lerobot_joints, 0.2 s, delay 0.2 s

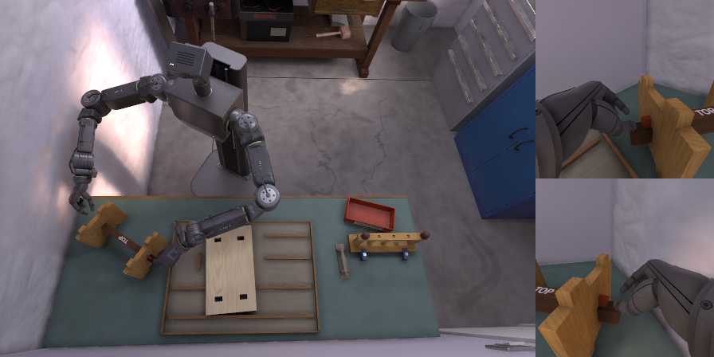R joints 66 58 -69 98 52 -34 74, 643 -215 152, 31 57 -76, 95 -23 21, 6, tips 13 26 104, 13 53 106, 6 36 62, -8 33 55, -18 33 50. L joints 78 48 -83 90 58 -29 72, 666 141 152, 23 -61 -76, -97 -10 -22, 6, tips 13 -26 105, 13 -53 105, 5 -37 62, -9 -33 56, -18 -33 50. Torso joints 640. Base. Camera 675 563 1306, -40 -16 -90, -46 89 5
{"right_j1.pos": 65.9, "right_j2.pos": 58.0, "right_j3.pos": -68.5, "right_j4.pos": 97.8, "right_j5.pos": 52.4, "right_j6.pos": -34.3, "right_j7.pos": 73.5, "right_grip.pos": 8, "right_thumb_x.pos": 12.6, "right_thumb_y.pos": 25.9, "right_thumb_z.pos": 104.4, "right_index_x.pos": 13.0, "right_index_y.pos": 52.9, "right_index_z.pos": 105.5, "right_middle_x.pos": 5.6, "right_middle_y.pos": 36.2, "right_middle_z.pos": 62.3, "right_ring_x.pos": -8.1, "right_ring_y.pos": 33.5, "right_ring_z.pos": 55.1, "right_little_x.pos": -18.1, "right_little_y.pos": 32.8, "right_little_z.pos": 50.0, "left_j1.pos": 77.6, "left_j2.pos": 48.1, "left_j3.pos": -83.1, "left_j4.pos": 90.0, "left_j5.pos": 57.8, "left_j6.pos": -28.6, "left_j7.pos": 71.7, "left_grip.pos": 8, "left_thumb_x.pos": 12.7, "left_thumb_y.pos": -25.9, "left_thumb_z.pos": 104.8, "left_index_x.pos": 13.0, "left_index_y.pos": -52.9, "left_index_z.pos": 105.3, "left_middle_x.pos": 5.2, "left_middle_y.pos": -36.5, "left_middle_z.pos": 62.3, "left_ring_x.pos": -8.5, "left_ring_y.pos": -33.5, "left_ring_z.pos": 55.9, "left_little_x.pos": -17.7, "left_little_y.pos": -33.1, "left_little_z.pos": 50.2, "t1.pos": 640.3, "forward.pos": 0.0, "left.pos": 0.0, "turn_left.pos": 0.0}

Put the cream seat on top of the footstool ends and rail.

{"right_j1.pos": 66.3, "right_j2.pos": 58.6, "right_j3.pos": -68.0, "right_j4.pos": 99.3, "right_j5.pos": 52.5, "right_j6.pos": -35.4, "right_j7.pos": 74.2, "right_grip.pos": 19, "right_thumb_x.pos": 12.6, "right_thumb_y.pos": 17.4, "right_thumb_z.pos": 104.4, "right_index_x.pos": 13.0, "right_index_y.pos": 60.9, "right_index_z.pos": 105.5, "right_middle_x.pos": 5.6, "right_middle_y.pos": 36.2, "right_middle_z.pos": 62.4, "right_ring_x.pos": -8.1, "right_ring_y.pos": 33.5, "right_ring_z.pos": 54.9, "right_little_x.pos": -17.9, "right_little_y.pos": 32.8, "right_little_z.pos": 50.1, "left_j1.pos": 77.6, "left_j2.pos": 48.1, "left_j3.pos": -83.1, "left_j4.pos": 90.0, "left_j5.pos": 57.7, "left_j6.pos": -28.6, "left_j7.pos": 71.8, "left_grip.pos": 19, "left_thumb_x.pos": 12.7, "left_thumb_y.pos": -17.9, "left_thumb_z.pos": 104.8, "left_index_x.pos": 13.0, "left_index_y.pos": -60.9, "left_index_z.pos": 105.3, "left_middle_x.pos": 5.2, "left_middle_y.pos": -36.5, "left_middle_z.pos": 62.4, "left_ring_x.pos": -8.6, "left_ring_y.pos": -33.8, "left_ring_z.pos": 55.4, "left_little_x.pos": -17.4, "left_little_y.pos": -33.1, "left_little_z.pos": 50.3, "t1.pos": 640.3, "forward.pos": 0.0, "left.pos": 0.0, "turn_left.pos": 0.0}
